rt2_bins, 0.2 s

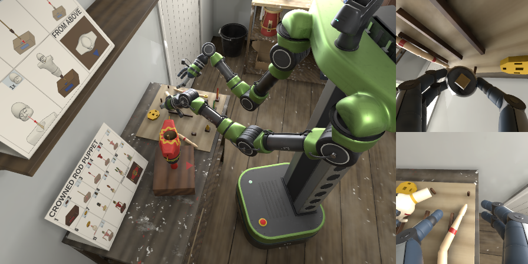R 520 -540 838, 68 -19 -71, -26 -96 0, 70, tips 0 -44 145, 12 43 147, -12 43 147. L 585 -403 833, 9 -77 -63, 94 27 -20, 46, tips 0 32 144, 12 -34 146, -12 -28 147. Base. Camera 560 616 1877, -7 -60 -80, -99 15 -4

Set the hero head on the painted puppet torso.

0 128 128 128 128 128 128 113 128 128 128 128 128 128 128 128 128 128 128 128 128 128 128 192 128 128 128 128 128 128 128 128 128 128 128 128
